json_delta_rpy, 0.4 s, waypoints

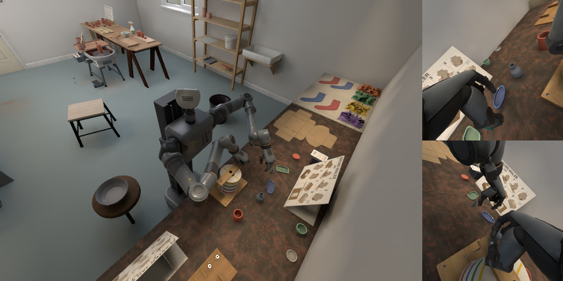R 383 99 935, -2 -1 -100, 92 40 -2, 8, tips 17 28 108, 25 61 108, 6 44 66, -13 41 59. L 510 221 887, 1 -1 -100, -90 44 -1, 31, tips 17 -14 123, 26 -78 125, 6 -44 75, -13 -40 66. Base. Camera 630 -581 1859, -41 56 -72, 79 62 4

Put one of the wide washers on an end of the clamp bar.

{"right": {"position": {"x": 0.9, "y": 0.7, "z": -6.3}, "rotation": {"roll": 0.0, "pitch": 0.0, "yaw": -0.1}, "grip": 0.00, "thumb": {"thumb_x": 0.9, "thumb_y": 2.9, "thumb_z": -1.3}, "index": {"index_x": 0.1, "index_y": -2.6, "index_z": -0.8}, "middle": {"middle_x": 0.0, "middle_y": 0.0, "middle_z": -0.1}, "ring": {"ring_x": 0.1, "ring_y": 0.0, "ring_z": -0.1}}, "left": {"position": {"x": 0.2, "y": 0.1, "z": 0.0}, "thumb": {"thumb_x": 0.0, "thumb_y": 0.2, "thumb_z": 0.0}, "index": {"index_x": -0.1, "index_y": -0.3, "index_z": 0.0}, "middle": {"middle_x": 0.0, "middle_y": 0.2, "middle_z": -0.4}, "ring": {"ring_x": -0.1, "ring_y": -0.1, "ring_z": -0.1}}}
